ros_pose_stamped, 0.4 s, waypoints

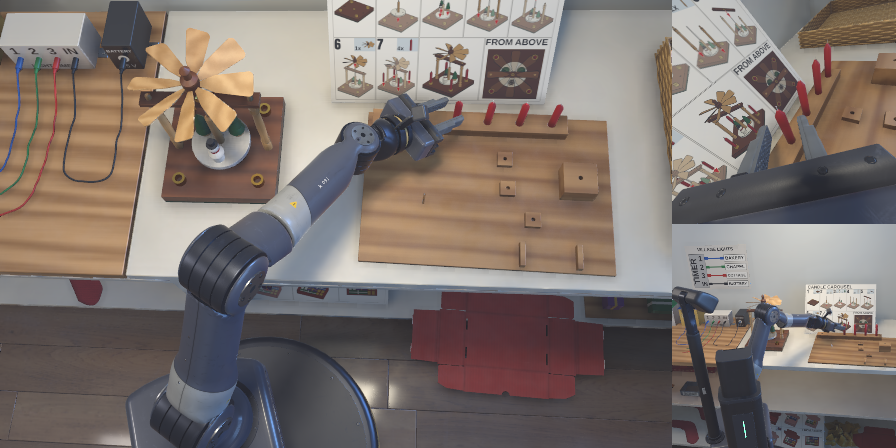R 446 -580 89, 29 -87 -41, -95 -31 0, 36. Base. Camera -93 -292 1156, 34 -3 -94, -27 -96 -7
pose: {position: {x: 0.4463, y: -0.5795, z: 0.0887}, orientation: {x: 0.680, y: -0.493, z: 0.440, w: 0.317}}
gripper: {position: 0.0357}
base: {forward: 0.0000, left: 0.0000, turn_left: 0.000}

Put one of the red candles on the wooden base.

pose: {position: {x: 0.4535, y: -0.5994, z: 0.0791}, orientation: {x: 0.680, y: -0.492, z: 0.441, w: 0.318}}
base: {forward: 0.0001, left: 0.0001, turn_left: 0.000}
